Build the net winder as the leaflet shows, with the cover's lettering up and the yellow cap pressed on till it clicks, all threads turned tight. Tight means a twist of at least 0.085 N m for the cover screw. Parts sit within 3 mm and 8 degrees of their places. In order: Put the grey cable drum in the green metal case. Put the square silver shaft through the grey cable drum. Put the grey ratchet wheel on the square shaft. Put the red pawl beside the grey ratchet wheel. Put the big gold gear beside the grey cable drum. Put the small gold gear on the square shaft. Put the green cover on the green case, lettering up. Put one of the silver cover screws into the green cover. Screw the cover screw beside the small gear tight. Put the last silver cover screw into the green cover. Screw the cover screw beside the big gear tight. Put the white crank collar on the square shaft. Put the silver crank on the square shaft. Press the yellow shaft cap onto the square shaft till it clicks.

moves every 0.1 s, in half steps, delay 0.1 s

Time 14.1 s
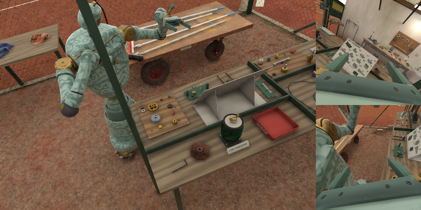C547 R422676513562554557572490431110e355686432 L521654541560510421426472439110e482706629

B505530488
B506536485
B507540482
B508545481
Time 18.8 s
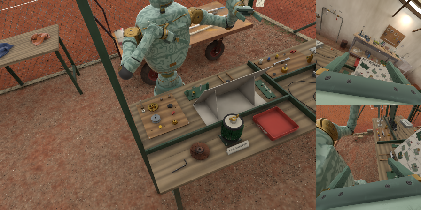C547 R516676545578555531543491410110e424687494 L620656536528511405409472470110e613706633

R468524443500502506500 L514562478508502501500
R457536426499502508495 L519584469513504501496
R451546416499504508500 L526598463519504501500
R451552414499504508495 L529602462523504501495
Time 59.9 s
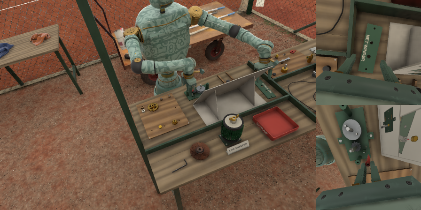C547 R519741491500600500541500409013e448678494 L644747504507595470402500479071e613699588

R515530515501468498500
R510532508501474498500
R503526503498484499500
R499516502498492499500
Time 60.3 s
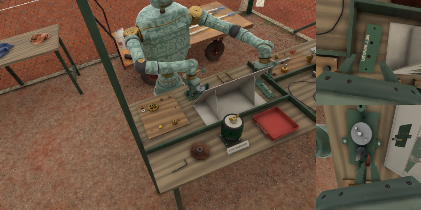C547 R523747495500600501561500421013e452680495 L644747504506595469402500479071e613699588

R499506502500496500500
hold
hold
hold
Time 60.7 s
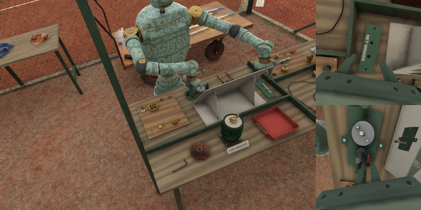C547 R523749495500600500564500423013e452682495 L644747504506595469402500479071e613699588

hold
R498500499
R498504499
R498508499
R498510499e499514502
R500510500
R500510500
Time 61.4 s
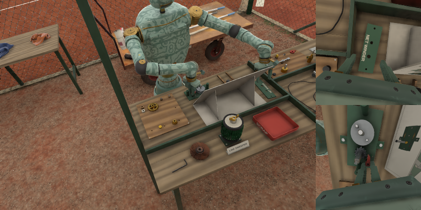C547 R523751495500600500564500423013e452684495 L644747504506595469402500479071e613699588

R500510500
R498510499
R498510499
R498510499
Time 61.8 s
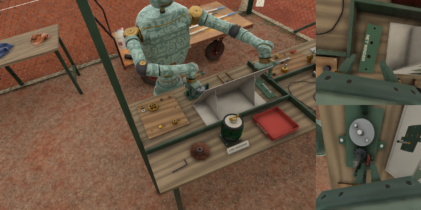C547 R523753494500600500564500423013e452685495 L644748504506595469402500479071e613699588

R500508500
hold
R500500500
hold
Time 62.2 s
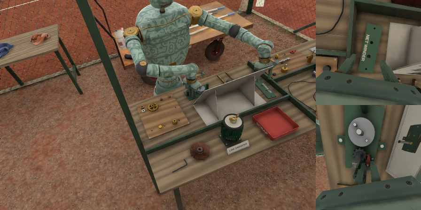C547 R523754494500600500564500423013e452685496 L644748504506595469402500479071e613699588

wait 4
R498500499498500499510
R498500499498500499503
R497496501500500500500
R496486505
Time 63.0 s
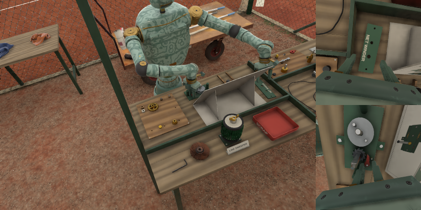C547 R523754494500600499564500423019e452685495 L644748504506595470402500479071e613699588

R497472501
R494456500501502498500
R480450496502506494500
R456454492503514488500
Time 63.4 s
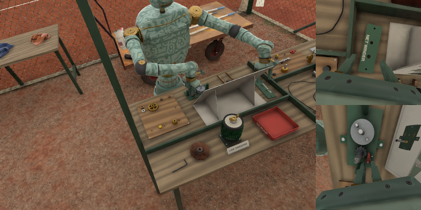C547 R522749494500600500563500423016e451682495 L644748504506595469402500479071e613699588

R434464486505522483504
R420476484509526480500
R413486481509526478505
R411492480508526475500
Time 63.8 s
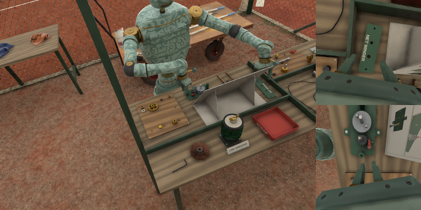C547 R508741491515599503549495413025e424682493 L644748504506595469402500479071e613699588

R409494479508528475504
R409496479507528477500
R409498479507528477504
R409500479509526478500
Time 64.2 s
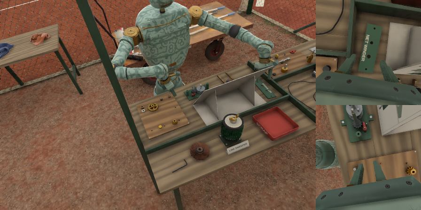C547 R491740488531595503532493406029e403685499 L644747504506595469402500479071e613699588

R409504479509526478500
R412508478507528477500
R413514479507528477500
R422522480507526477500
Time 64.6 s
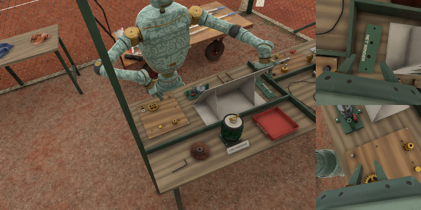C547 R472741483547588501511495401033e381685514 L644747504506595469402500479071e613699588

R436528482507522479500
R460526487505516487500
R476518494503508493500
R492508499
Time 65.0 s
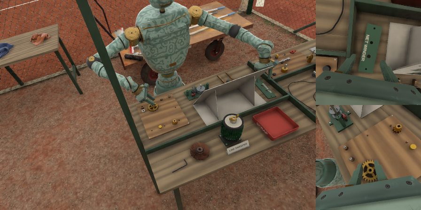C547 R458746480559581496494499400033e370683525 L644747504506595469402500479071e613699588

hold
hold
R499500502500502500500
hold
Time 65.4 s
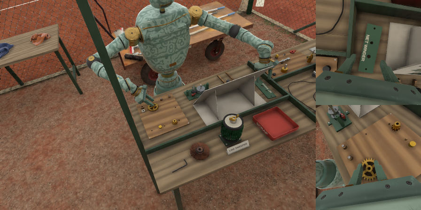C547 R457747480560580495493499400033e370683526 L644747504506595469402500479071e613699588

R499500502500500500500
hold
hold
R499510502
R500520504
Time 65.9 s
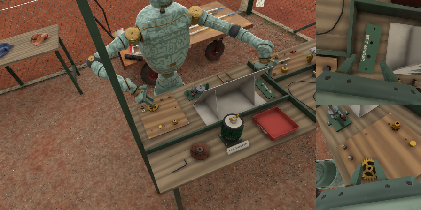C547 R457748480560580495493499400033e370683526 L644747504506595469402500479071e613699588

R501528503500502500500
R499528502
R499522502
R499510502
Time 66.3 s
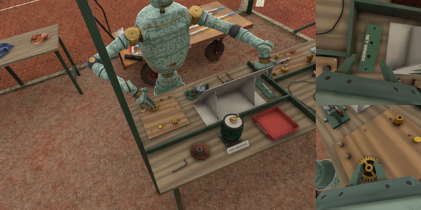C547 R457753480560580495492500400033e370685525 L644747504506595469402500479071e613699588

hold
R500500500
R500500500500500500477
hold
hold
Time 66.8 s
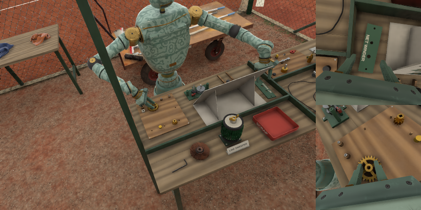C547 R457754480560580495492500400020e371685525 L644747504506595469402500479071e613699588

hold
R499494502
R501484503
R513468505500500500500
R532452511
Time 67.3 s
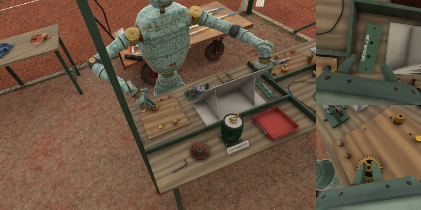C547 R457752480560580495492500400020e370684525 L644747504507595470402500479071e613699588

R555446519
R573448526
R586452532
R593456532
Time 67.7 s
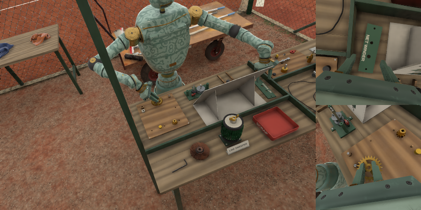C547 R470742484560580495492500400020e375686519 L644747504507595470402500479071e613699588

R597460532
R596464534e568516446
R595466533e574512447
R596468534e583512448
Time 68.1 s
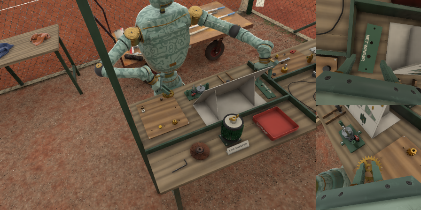C547 R488735490560580495492500400020e385689511 L644747504507595470402500479071e613699588

R596470534
R596472534
R598476535501498498500
R598480535
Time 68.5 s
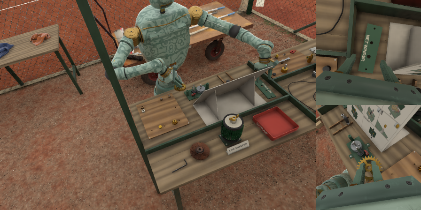C547 R512728497560580495492500400020e410692498 L644747504507595470402500479071e613699588

R598486535
R598496535
R587510530
R570524525
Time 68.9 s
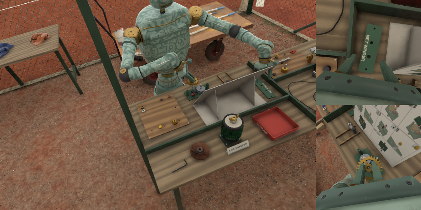C547 R533727504560580496493500400020e432693495 L644747504507595470402500479071e613699588

R545532517
R522534509
R507530503
R502526501
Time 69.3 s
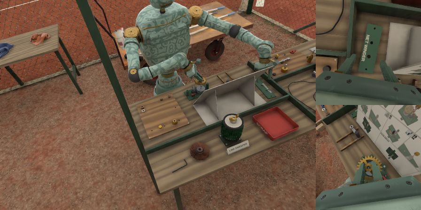C547 R542733507560580496493500400020e438697496 L644748504507595470402500479071e613699588

R500520500
R498514499
R497508501
hold
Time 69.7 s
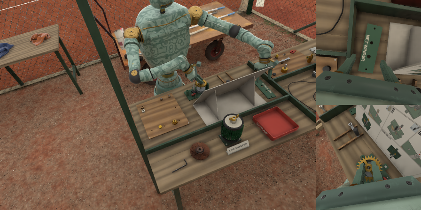C547 R542738507560580496493500400020e438700497 L644748504506595469402500479071e613699588

hold
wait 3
R498500499
R499504502
R499506502499500502500
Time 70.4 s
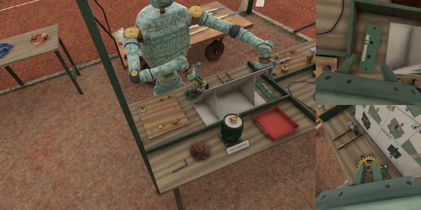C547 R542739507560580496493500400020e438700497 L644748504506595469402500479071e613699588

R499508502
R499508502
R499510502
R499510502
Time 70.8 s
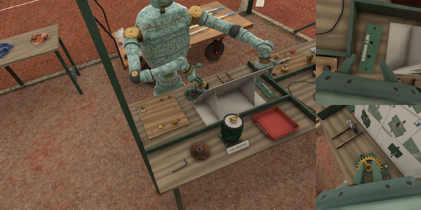C547 R542741507559580496493500400020e438701498 L644747504506595469402500479071e613699588

R499510502
R499510502
R497510501
R498510499
